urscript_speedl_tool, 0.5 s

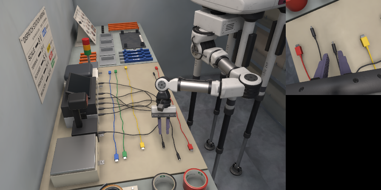R 79 759 784, 0 90 -43, -100 0 -1, 23. Base. Camera 1649, -1 57 82, 100 2 0

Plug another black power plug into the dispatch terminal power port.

speedl(in_tool([0.029, 0.004, 0.035, 0.07, 0.00, -0.16]), a=5)
rq_move(202)
set_base([0.000, 0.000, 0.000])
